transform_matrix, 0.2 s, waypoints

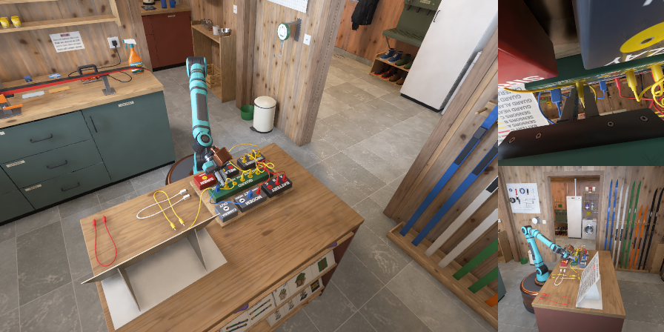R 579 59 78, 80 36 -48, -41 91 0, 12. Base. Camera 1442 -66 979, -71 20 -67, 23 97 4
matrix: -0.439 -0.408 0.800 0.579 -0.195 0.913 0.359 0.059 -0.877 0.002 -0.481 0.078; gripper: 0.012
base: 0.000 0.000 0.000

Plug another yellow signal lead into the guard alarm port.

matrix: -0.444 -0.409 0.798 0.579 -0.198 0.913 0.357 0.059 -0.874 0.000 -0.486 0.076; gripper: 0.000
base: 0.000 -0.001 0.000
